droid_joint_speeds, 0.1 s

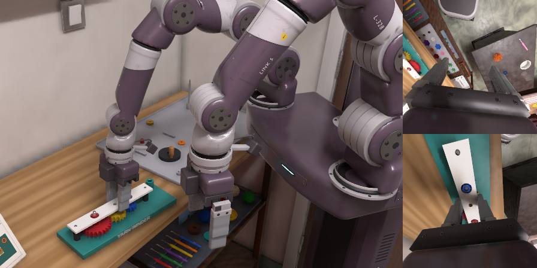R joints -4 44 23 92 8 16 -31, 480 -153 63, 9 4 -100, -45 89 0, 36. L joints -4 7 24 113 0 36 4, 378 169 233, 0 0 -100, 0 100 0, 94. Torso joints 738. Base. Camera 623 717 743, -33 -81 -48, -93 36 5

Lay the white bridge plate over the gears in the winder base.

[0.00, 0.06, 0.01, -0.04, 0.02, -0.03, -0.02, 0.75, 0.00, 0.00, 0.00, 0.00, 0.00, 0.00, 0.00, 0.00, 0.000, 0.000, 0.000, 0.00]
